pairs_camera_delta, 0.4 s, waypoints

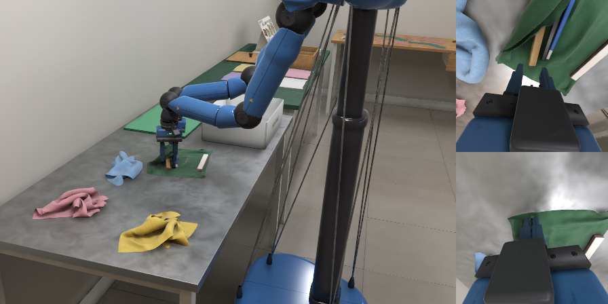R -235 -26 2098, -10 91 40, 99 8 7, 6. L -229 20 1897, -7 92 39, 98 -2 21, 36. Base. Camera 1612, 4 -92 -38

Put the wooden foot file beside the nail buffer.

R: position x=-10 y=-14 z=+8 rotation rx=+0.4 ry=-0.5 rz=+1.2 grip=-6 | L: position x=+1 y=+23 z=+7 rotation rx=-0.4 ry=+0.6 rz=-1.8 grip=-3 | base forward=+0 left=+0 turn_left=+0.0
